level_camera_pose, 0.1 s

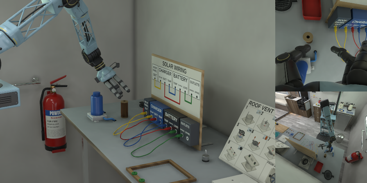R -109 620 2338, 54 84 2, 32 -18 -93, 64, tips 0 -45 170, 30 124 157, 0 42 171, -30 125 157. Camera 780, 0 25 97, 100 0 0
R473655835554584502532482407064t500500500i500500500m500500500r500500500

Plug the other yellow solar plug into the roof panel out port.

R471660843541591507528495404062t500502498m500499500
